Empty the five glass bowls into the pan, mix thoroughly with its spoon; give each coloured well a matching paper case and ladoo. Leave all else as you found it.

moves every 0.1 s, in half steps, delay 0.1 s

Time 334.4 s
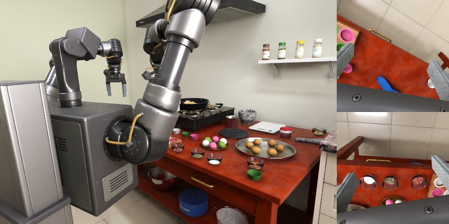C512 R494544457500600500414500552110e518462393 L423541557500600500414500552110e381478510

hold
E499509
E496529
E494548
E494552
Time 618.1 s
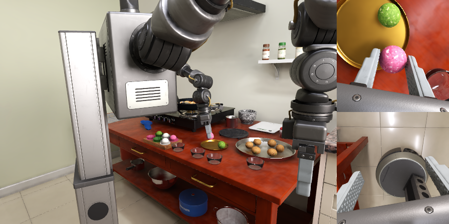C512 R566560345500600501443501418092e547450301 L549594518518598495475500403039e510499569

L410482541502488511500
L405484545502488511500
L401486546501488513500
L402488545501488510500
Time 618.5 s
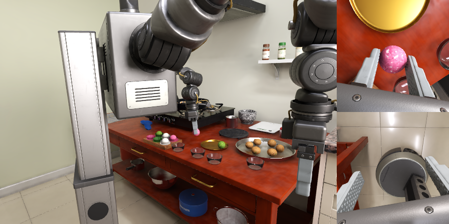C512 R566560345500600501443501418092e547450301 L529591527510599498484499401039e497496578

L402492545501490510500e427484536
L402494545501490507500
L402496545501492507500
L402498545501494507500
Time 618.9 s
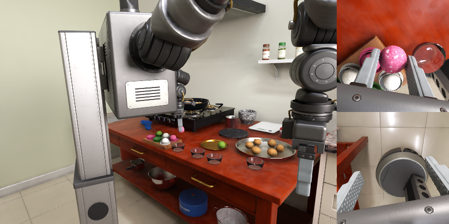C512 R566560345500600501443501418092e547450301 L509589536505600499491500400039e479494585

L402500545500494506500
L402502545500494506500
L404506544501496504500
L407510544501496504500
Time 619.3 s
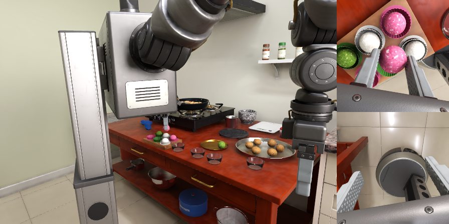C512 R566560345500600501443501418092e547450301 L489590546501600499495500400039e454494590

L411514542
L420516537501498501500
L440516529501498501500
L464512517
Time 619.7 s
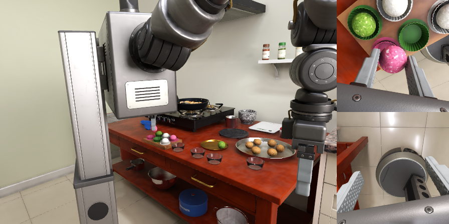C512 R565559345500600501443501418092e547450301 L472593554500600500497500400039e430494587

L486506508
hold
hold
hold
